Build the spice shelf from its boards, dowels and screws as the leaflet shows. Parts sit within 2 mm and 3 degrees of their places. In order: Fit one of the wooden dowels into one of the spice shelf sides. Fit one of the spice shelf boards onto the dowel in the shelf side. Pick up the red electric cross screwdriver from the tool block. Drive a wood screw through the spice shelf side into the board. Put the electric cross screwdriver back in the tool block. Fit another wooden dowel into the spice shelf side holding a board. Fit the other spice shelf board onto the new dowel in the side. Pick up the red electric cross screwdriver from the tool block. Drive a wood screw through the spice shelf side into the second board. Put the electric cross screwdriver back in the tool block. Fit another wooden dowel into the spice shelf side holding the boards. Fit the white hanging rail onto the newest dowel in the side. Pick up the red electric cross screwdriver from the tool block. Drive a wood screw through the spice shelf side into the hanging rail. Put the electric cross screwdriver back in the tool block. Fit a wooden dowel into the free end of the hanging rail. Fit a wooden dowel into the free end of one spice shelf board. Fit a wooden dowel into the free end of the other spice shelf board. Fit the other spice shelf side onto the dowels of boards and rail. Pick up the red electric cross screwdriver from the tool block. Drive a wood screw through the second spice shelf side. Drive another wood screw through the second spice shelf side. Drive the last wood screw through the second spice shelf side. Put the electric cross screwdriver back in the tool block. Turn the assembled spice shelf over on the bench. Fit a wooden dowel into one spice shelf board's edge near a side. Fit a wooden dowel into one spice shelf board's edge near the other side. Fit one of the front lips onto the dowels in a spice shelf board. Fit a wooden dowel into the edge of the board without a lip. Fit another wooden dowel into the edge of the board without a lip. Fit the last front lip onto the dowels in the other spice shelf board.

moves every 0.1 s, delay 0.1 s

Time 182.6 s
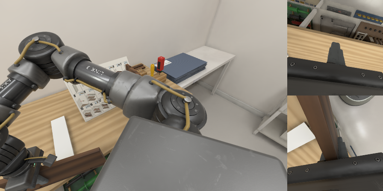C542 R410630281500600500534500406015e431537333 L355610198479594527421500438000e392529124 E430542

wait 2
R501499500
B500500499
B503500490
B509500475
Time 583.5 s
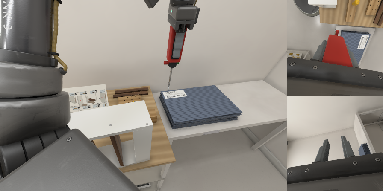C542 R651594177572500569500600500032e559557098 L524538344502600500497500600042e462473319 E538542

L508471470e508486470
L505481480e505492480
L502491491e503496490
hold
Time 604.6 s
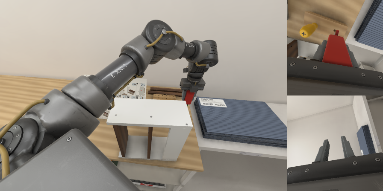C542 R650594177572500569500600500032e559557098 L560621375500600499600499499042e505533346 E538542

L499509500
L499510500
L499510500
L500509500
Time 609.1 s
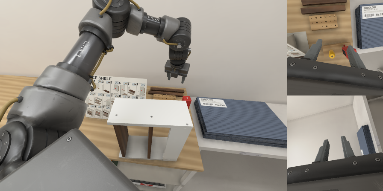C542 R651594177572500569500600500032e559557098 L542599392519591537589500454066e471516357 E538542

L500500501501500500500
hold
L500500499
hold
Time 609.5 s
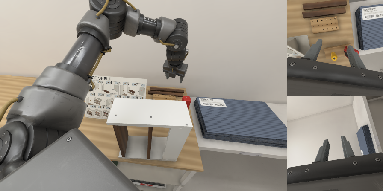C542 R650595177572500569500600500032e559557098 L541600393519591538588501453066e470517357 E538542

B497500505
B487500518
B474499536
R497498498 L495497497 B462498552
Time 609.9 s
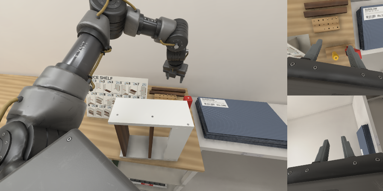C542 R650595176572501569500600499032e558557097 L541600392519591538589501454066e470516356 E538542

L492495497 B455497561
R495498498 B454497562
R500500500 B457498557
B465498545
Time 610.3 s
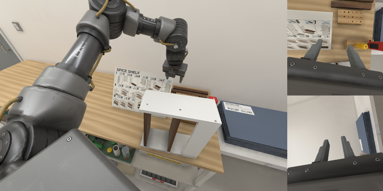C542 R651594177572500569500600500032e561557099 L541599393520590538589500454066e472517357 E538542

B477499530
R503502501 L504502501
R501501501 L504502502
L504503503
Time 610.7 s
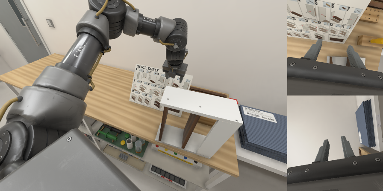C542 R651594177572500569500600500032e560557099 L541599393520590538588500453066e472517358 E538542

hold
hold
hold
hold
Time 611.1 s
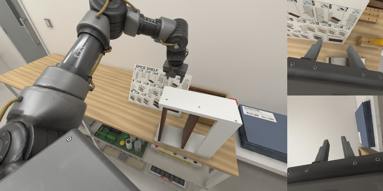C542 R650595177572500569500600500032e559557098 L541600393519591538589500454066e471517357 E538542

hold
R501500501
hold
hold
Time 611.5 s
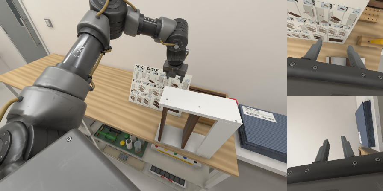C542 R650595177572500569500600500032e559557098 L541600393519591538589500454066e471517357 E538542

R497501509498497500500
R495503522496493500500
R492507541494488500500
R488510554493485500500
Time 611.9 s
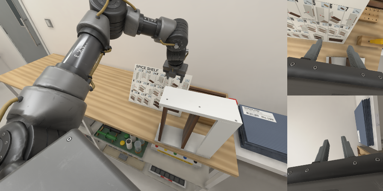C542 R650595181569502572500600497032e562556099 L541599393519591538589500454066e471517357 E538542

R485512559494484501500
R482513557495484502500
R479514558497483503500
R476515559498483504500
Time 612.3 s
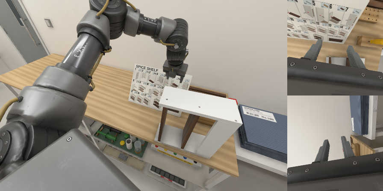C542 R643600206550510586501599488032e583558103 L541600393519591538589500454066e471517357 E538542

R474517559500485506500
R472517557501486507513e551518528
R476514547502489506500e550510529
R480511535502491505500e558492539
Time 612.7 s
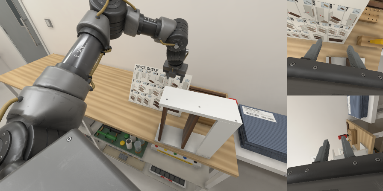C542 R634606227532512594496599488032e599563111 L541600393519591538589501454066e471517357 E538542

R481511529502493505500e560487547
R477513535502493507500
R471515545504492509500
R465517550505491511500e549528573
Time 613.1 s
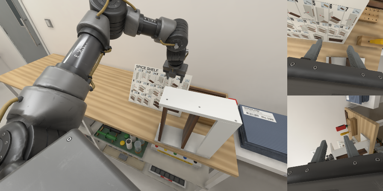C542 R625611241521512597489599490045e622561130 L541600393519591538589500454066e471517357 E538542

R462517551506492513500e531542562
R460516549507493515500e516551551
R458515546507494516500e506555548
R457514545507495517500e500555550
